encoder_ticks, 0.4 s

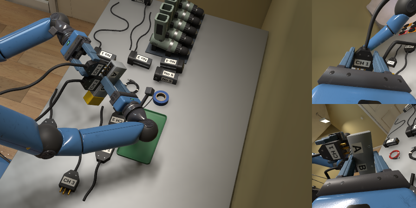R joints 14 29 53 88 -103 122, 582 -114 178, 0 100 1, 76 0 -65, 56. L joints -10 15 92 87 -80 57, 518 -84 271, 0 -100 -1, -65 0 -76, 54. Torso joints 677. Camera 146 -894 1273, 38 46 -80, 83 -55 8
2204,2373,2653,3054,872,3437,56,1935,2215,3091,3036,1134,2695,54,677

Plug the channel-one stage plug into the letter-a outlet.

2204,2372,2655,3057,872,3441,46,1935,2232,3066,3038,1124,2692,44,677
